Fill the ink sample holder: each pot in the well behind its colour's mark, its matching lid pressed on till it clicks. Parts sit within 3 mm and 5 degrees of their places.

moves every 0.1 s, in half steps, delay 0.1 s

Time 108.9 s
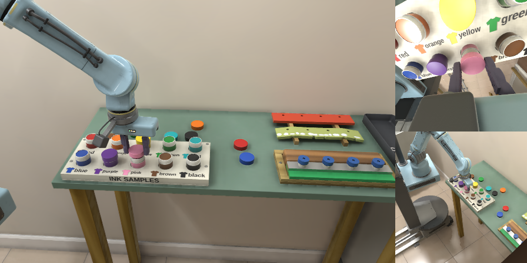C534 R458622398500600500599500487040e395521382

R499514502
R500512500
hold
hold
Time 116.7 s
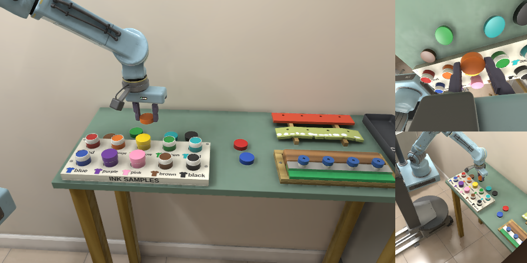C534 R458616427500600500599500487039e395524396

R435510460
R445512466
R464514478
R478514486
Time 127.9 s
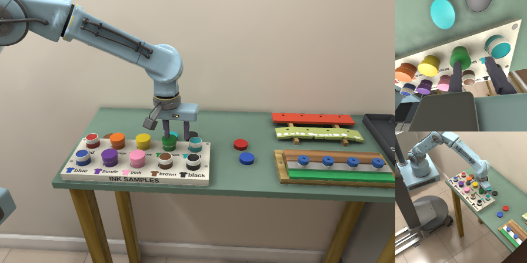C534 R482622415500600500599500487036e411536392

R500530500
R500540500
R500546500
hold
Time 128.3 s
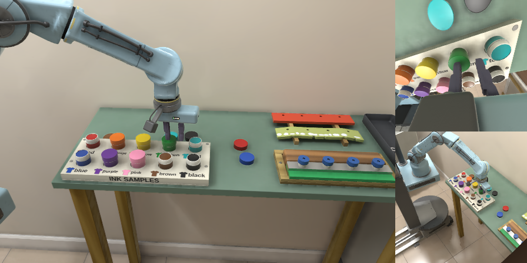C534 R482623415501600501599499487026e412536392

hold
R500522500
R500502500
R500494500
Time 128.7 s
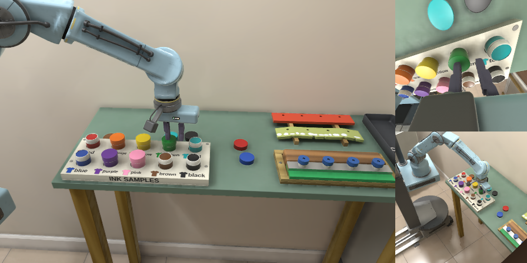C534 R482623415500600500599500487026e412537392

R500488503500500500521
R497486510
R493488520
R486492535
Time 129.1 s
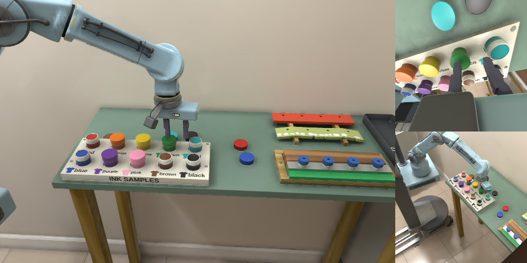C534 R482621416500600500599500487044e411536392

R481500548
R476512557
R476522557
R482528547
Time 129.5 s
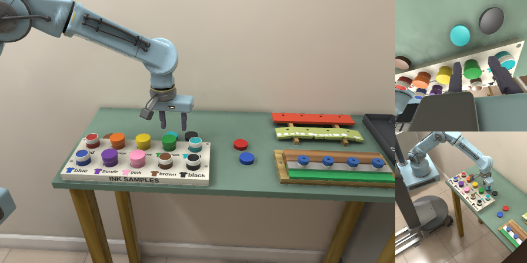C534 R478622427500600500599500487047e409536397

R487532538
R491530521
R496528509
R500516503
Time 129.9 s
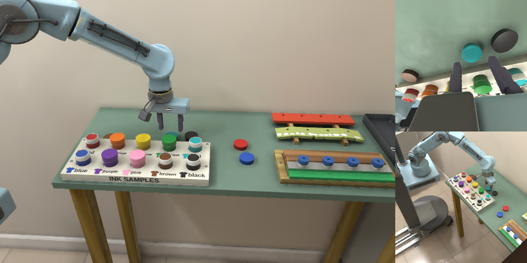C534 R475628433500600500599500487047e410538402

hold
hold
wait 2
R498510499
R500522500
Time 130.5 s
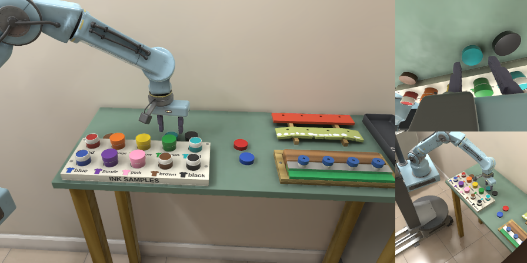C534 R475629434500600500599500487047e410539402

R500530500
R500528500
R500518500
R502508501
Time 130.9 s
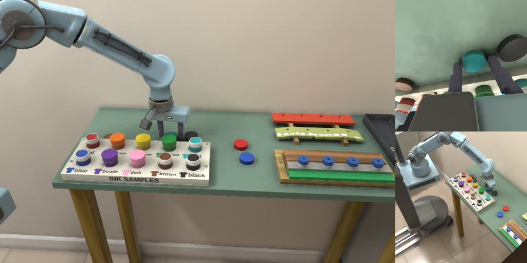C534 R475635434500600500599500487047e412541403

hold
hold
R501500498500500500491
hold
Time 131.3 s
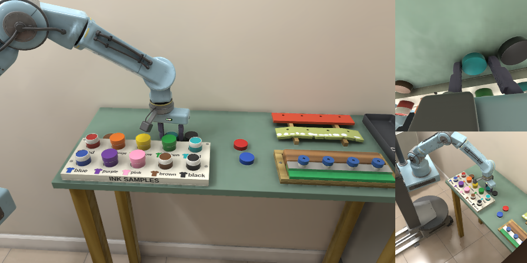C534 R475636434500600500599500487047e412542403

hold
R500500500500500500495
hold
hold
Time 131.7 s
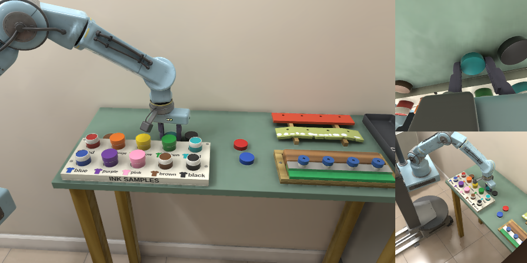C534 R475636433500600500599500487040e412542403

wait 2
R500496500
R505478496
R510458490
R521444479
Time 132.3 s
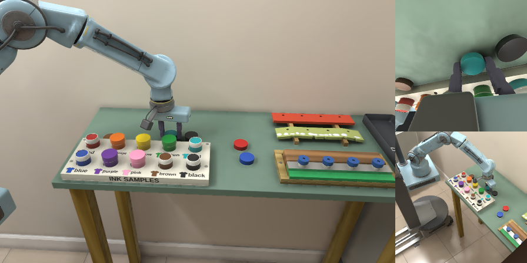C534 R476633433500600500599500487040e412541403

R530438470
R539440462
R543446457
R544466455
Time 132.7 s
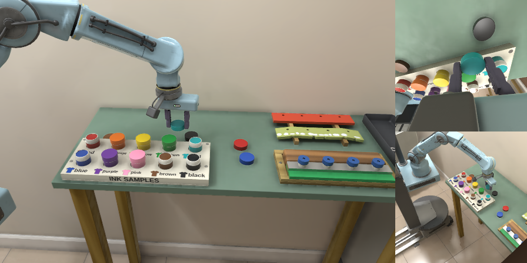C534 R483620426500600500599500487040e412539398

R544484455
R539502462
R534510468
R524516478
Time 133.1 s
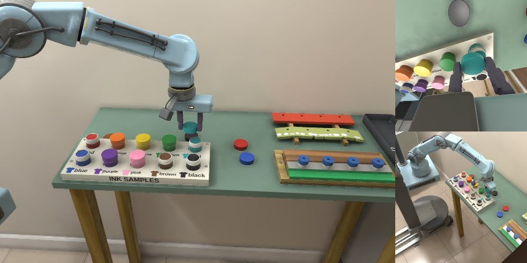C534 R492617417500600500599500487040e416542394

R515518486
R505514494
R501510498
hold
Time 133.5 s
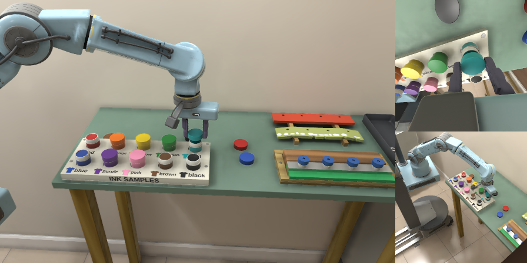C534 R495620414500600500599500487040e419545393

hold
hold
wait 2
R499508502
R499516502
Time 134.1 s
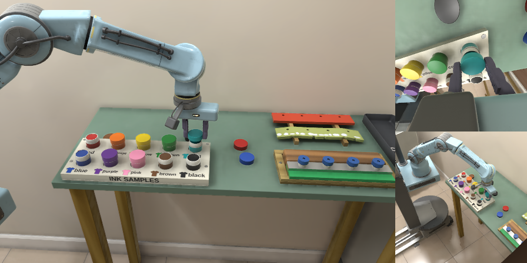C534 R495621414500600500599500487040e419546393

R499518502
R500516500
R500514500
R500512500
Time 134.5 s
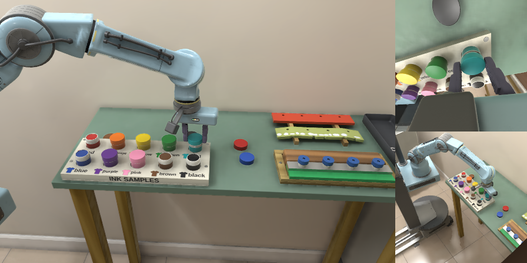C534 R494624415500600500599500487040e420546393

R500508500
hold
hold
R500502500500500500510
R500502500500500500506
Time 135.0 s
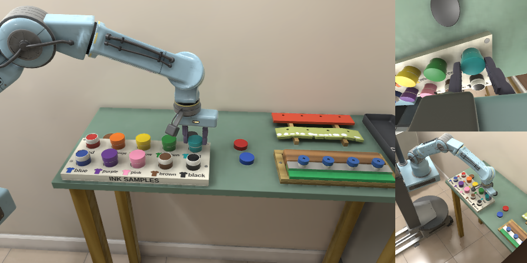C534 R494626415500600500599500487040e420547393

hold
hold
R500488500
R497470500
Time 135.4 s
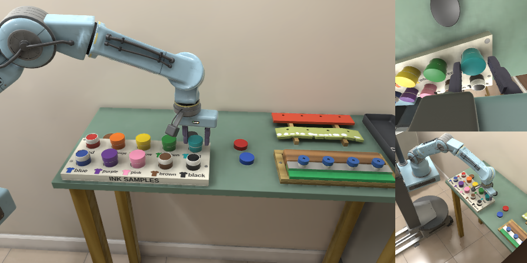C534 R494626415500600500599500487046e420547393

R508468499
R531482496
R538502496500500500479
R525510497
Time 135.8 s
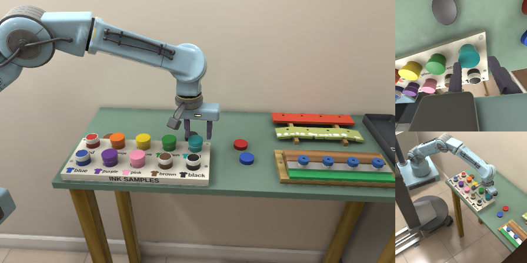C534 R497621414500600500599500487046e421548393

R510516500
R503526500
R500534500
R500546500
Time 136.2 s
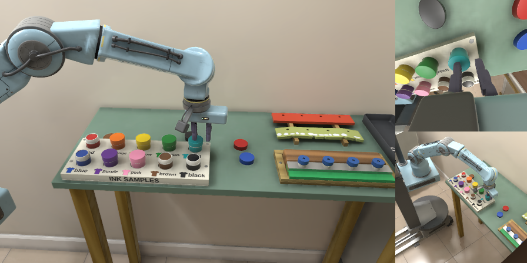C534 R500623414501600501599499487025e424552393

R502552501
hold
hold
R500526500
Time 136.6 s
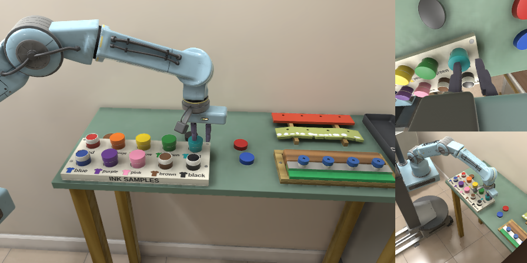C534 R500623414502600501599499487025e424552393

R500502500
R500494500499500502500
R500488503500500500521
R496484509
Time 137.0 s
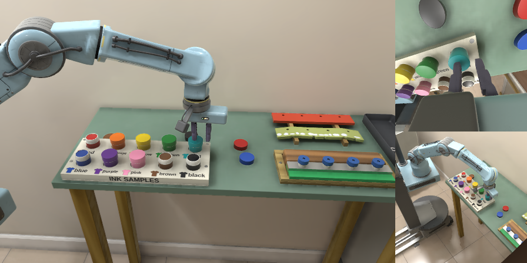C534 R500622414500600500599500487025e424552393

R491486518
R485492534
R478500546
R472510554
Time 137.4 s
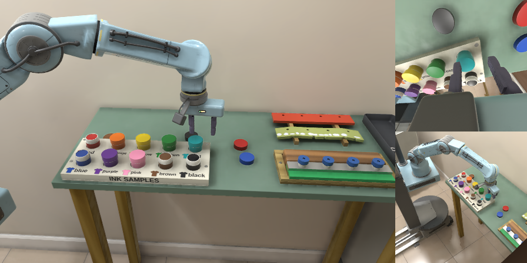C534 R498620419500600500599500487046e422550395

R470520560
R474528553
R479534544
R485534529
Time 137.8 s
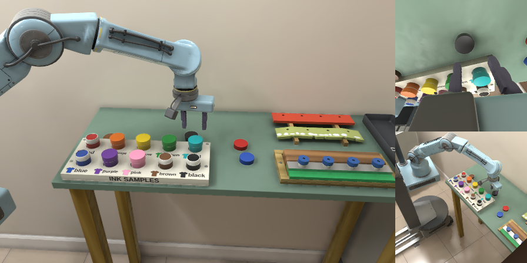C534 R492624431500600500599500487046e419549401

R491528518
R496516509
hold
hold
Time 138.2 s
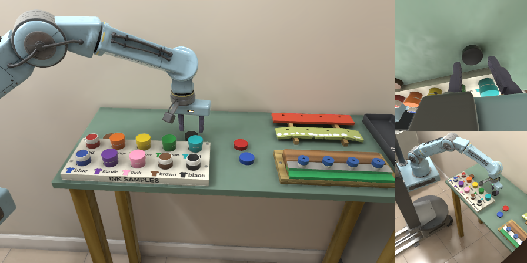C534 R490630435500600500599500487046e419551404

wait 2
R500510500
R500522500
R500530500
R500528500
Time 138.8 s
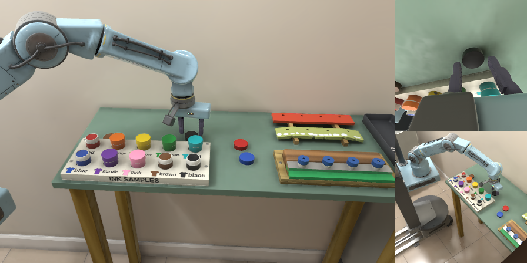C534 R490632435500600500599500487046e420552404

R501520498
hold
R500502500
R500500500500500500492
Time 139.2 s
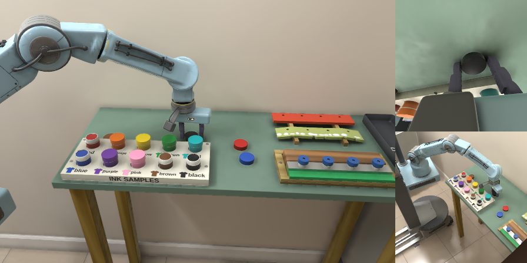C534 R490636434500600500599500487046e421554404

hold
hold
R502500501500500500495
hold
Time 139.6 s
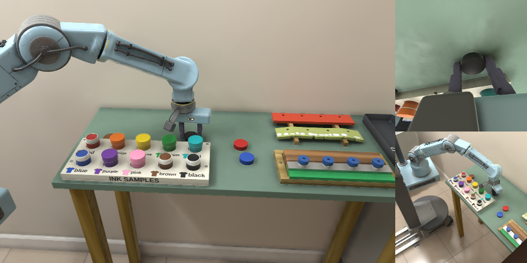C534 R490636434500600500599500487040e421554404

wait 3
R500498500
R498480499
R500460497
R501446486
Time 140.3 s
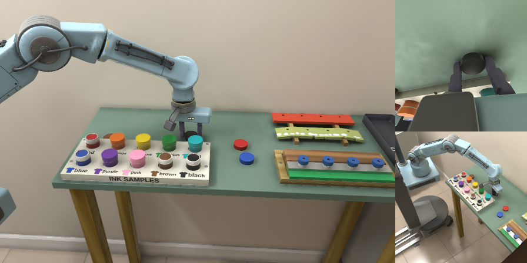C534 R491634435500600500599500487040e421553404

R503442472
R504442455
R504448438
R505464424
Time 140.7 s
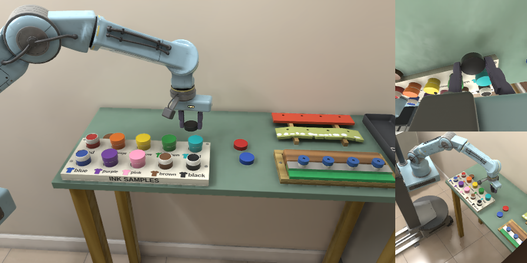C534 R491622429500600500599500487040e418547400

R507476415
R508490413
R508498413
R505508424
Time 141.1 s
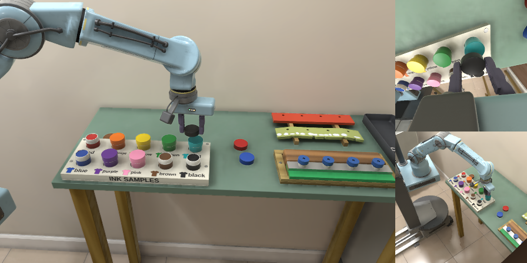C534 R492616411500600500599500487040e417542391

R504512438498500499500
R504516458
R504516475
R501512488
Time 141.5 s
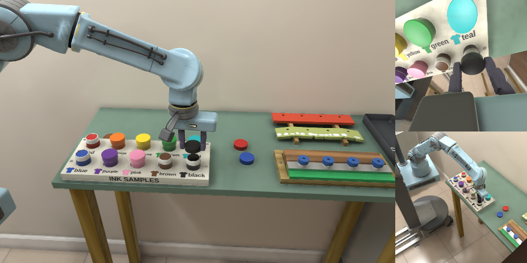C534 R493619398500600500599500487040e417540384

R500508497
R500504500
hold
hold
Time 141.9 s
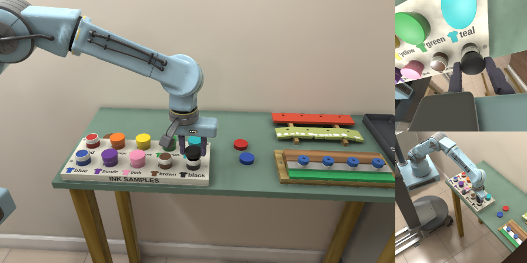C534 R493621396500600500599500487040e418541383

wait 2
R500508500
R500516500
R500518500
R500516500
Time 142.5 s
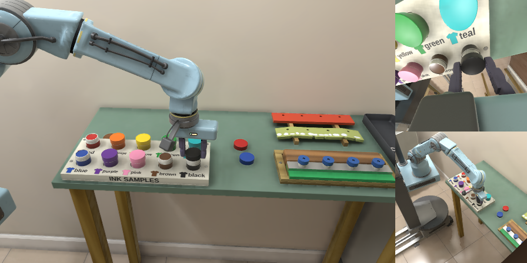C534 R493623396500600500599500487040e418541383

R500516500
R500514500
hold
hold
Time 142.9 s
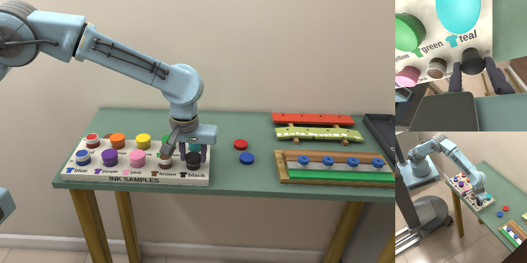C534 R493626396500600500599500487040e419542384

hold
R500502500500500500510
R500502500500500500506
hold
hold
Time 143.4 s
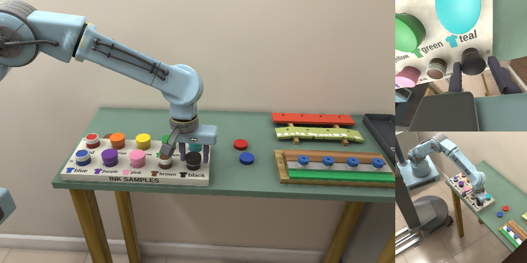C534 R493626396500600500599500487046e419542384

R499490502
R497472500
R508468499
R531482496
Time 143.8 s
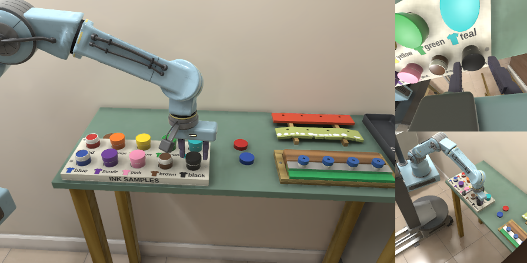C534 R494621396501600500599499487046e418541383

R538500496500500500479
R525510497
R508516499
R503526500
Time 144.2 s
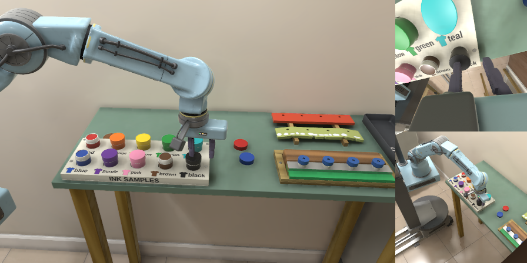C534 R499622396501600500599499487031e422546383

R500532500
R501544498
R501550498500500503500
hold
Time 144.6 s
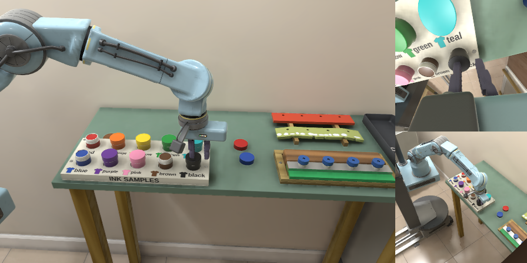C534 R499623396502600500599498487025e422546383

hold
R501526498
R501502498
R502492501
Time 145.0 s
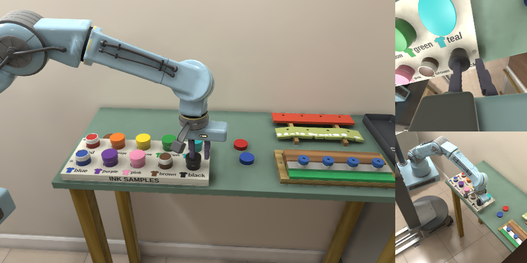C534 R499623396500600500599500487025e422547383

R505484504501504498521
R509482512502510497500
R515486516504516495500
R522492527508524493500
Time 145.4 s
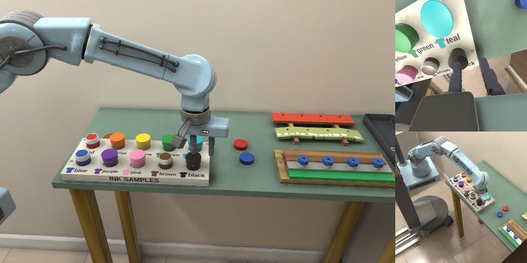C534 R501620397501600501598499482037e422547384

R527496533512530491500
R532500537512532491500
R534502538512534491500
R534504538513534490500
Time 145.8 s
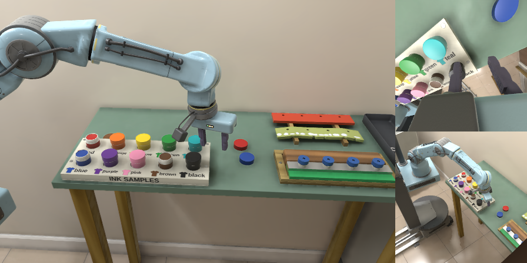C534 R507619404509599508591495460046e424550386

R534506538511534488500
R534508538510536490500
R534512538512534491500
R535514537513534490500
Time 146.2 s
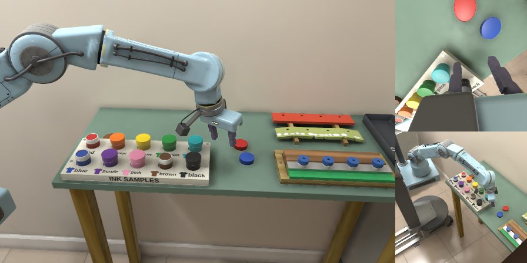C534 R514621412519597512577493437046e426554390

R533514535513534490500
R534516538513536490500
R534516538512534491500
R535516537512534491500
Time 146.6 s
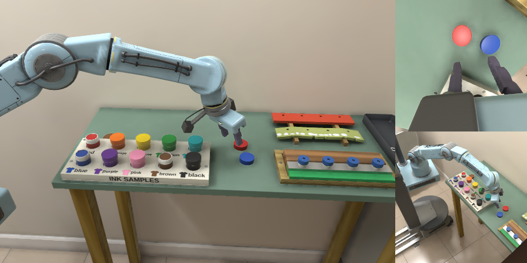C534 R522624420529594515558495418046e428560395

R533516535510534490500
R529514532510532490500
R523512525509524492500
R516510515506516495500
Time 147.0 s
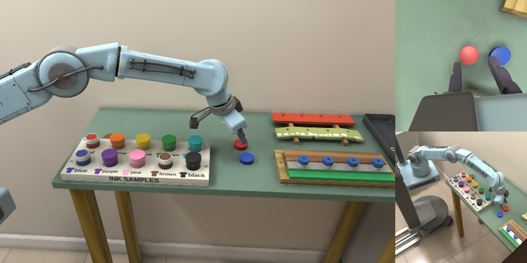C534 R529627428539591514536498407046e430568401

R510508510504510498500
hold
R502502501
hold
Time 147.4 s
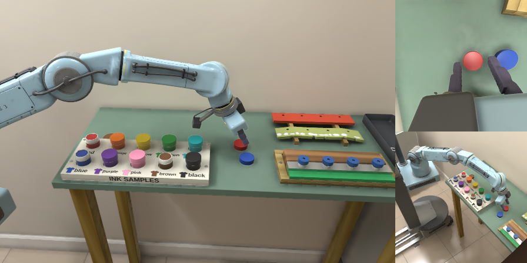C534 R531629430542590514530500405046e431572403

hold
hold
R500510500
R500522500
R500530500
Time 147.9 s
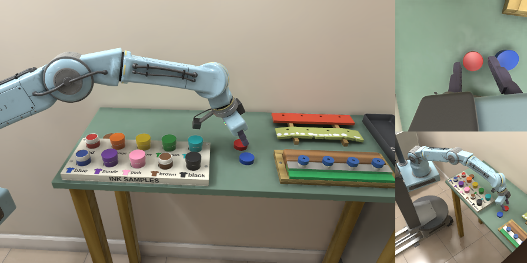C534 R531630430542590513530500405046e431572403

R500530500
R500520500
R500508500
hold
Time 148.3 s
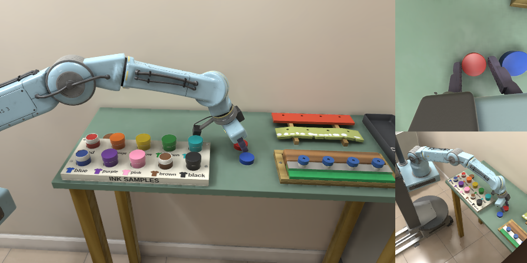C534 R531635429541590513530500405046e431574403

hold
R500500500500502500492
hold
hold
R501500498500500500495
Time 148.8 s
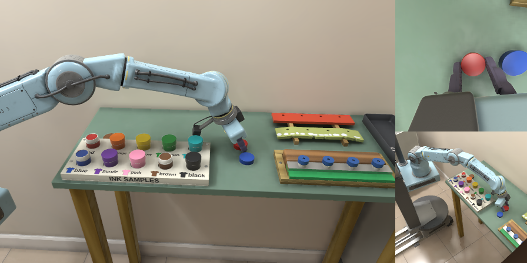C534 R531635429542590513530500404040e431574403

hold
hold
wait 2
R498498499
R496486499500498500500
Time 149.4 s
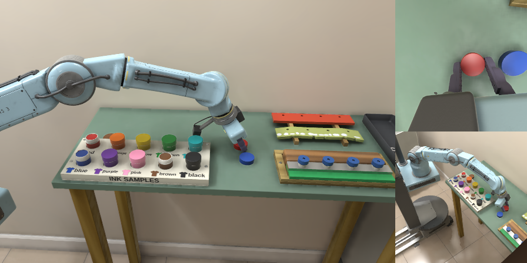C534 R531635429542590513530500404040e431574403

R490472500
R471462498500494500500
R452458497500490500500
R430456492500486500500
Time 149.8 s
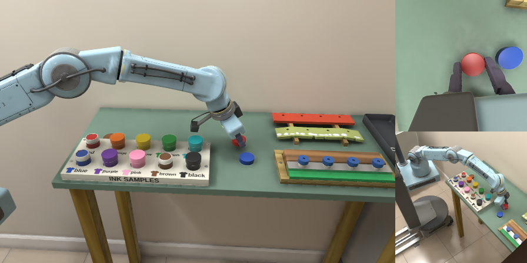C534 R528630429541590514532500405040e429567403

R414460490500484500500
R403462492500482500500
R399466491499480502500
R394472490499478502500
